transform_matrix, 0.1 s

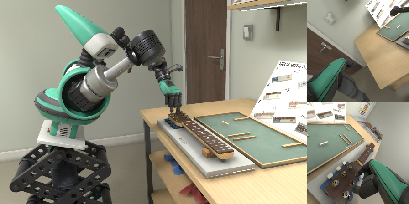R 471 -136 86, 0 0 -100, 21 -98 0, 13, tips 14 26 124, 15 65 125, 7 44 68, -10 41 60, -22 40 55. L 403 230 224, 0 0 -100, -100 0 0, 96, tips 15 12 123, 21 -106 124, 4 -106 125, -13 -107 122, -28 -104 102. Base. Camera 87 -1277 432, 24 94 -25, 97 -26 -5
right matrix: 0.978 0.209 0.003 0.471 0.209 -0.978 0.001 -0.136 0.003 0.000 -1.000 0.086; gripper: 0.013; thumb: 0.014 0.026 0.124; index: 0.015 0.065 0.125; middle: 0.007 0.044 0.068; ring: -0.010 0.041 0.060; little: -0.022 0.040 0.055
left matrix: 0.002 -1.000 0.001 0.403 -1.000 -0.002 0.002 0.230 -0.002 -0.001 -1.000 0.224; gripper: 0.096; thumb: 0.015 0.012 0.123; index: 0.021 -0.106 0.124; middle: 0.004 -0.106 0.125; ring: -0.013 -0.107 0.122; little: -0.028 -0.104 0.102
base: 0.000 0.000 0.000

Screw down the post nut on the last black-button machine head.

right matrix: 0.843 0.538 0.002 0.472 0.538 -0.843 0.002 -0.139 0.003 0.000 -1.000 0.086; thumb: 0.014 0.027 0.124; index: 0.016 0.065 0.125; middle: 0.007 0.044 0.073; ring: -0.009 0.039 0.064; little: -0.022 0.040 0.058
left matrix: 0.002 -1.000 0.000 0.403 -1.000 -0.002 0.003 0.230 -0.003 0.000 -1.000 0.224
